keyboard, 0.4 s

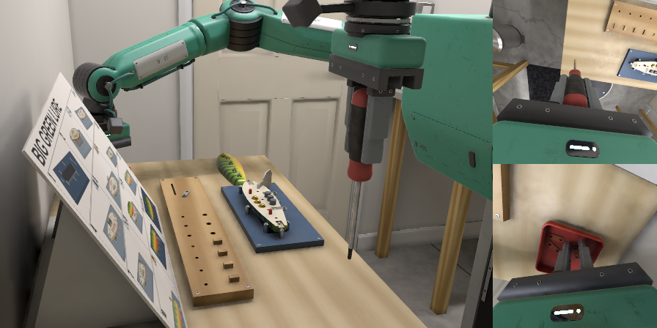R -285 387 933, 0 100 0, -71 0 -71, 15. L 133 157 501, 1 100 0, -26 0 96, 29. Base. Camera 387, 1 34 94, 100 -3 0

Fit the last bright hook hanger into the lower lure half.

R> d17 r34 s3 e4 L> x10
